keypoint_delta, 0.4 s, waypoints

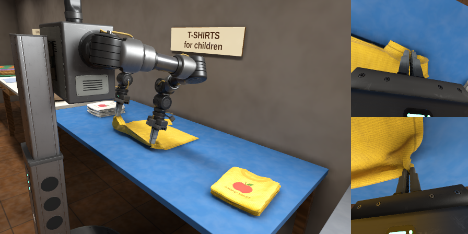R -96 490 1137, -21 96 -19, 69 0 -72, 5. L -322 421 1350, -19 97 -18, -76 -3 65, 5. Base. Camera 544, 1 30 95, 100 -5 0

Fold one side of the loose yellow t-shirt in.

R512501512487496493493496486 L527505527491496497491494484
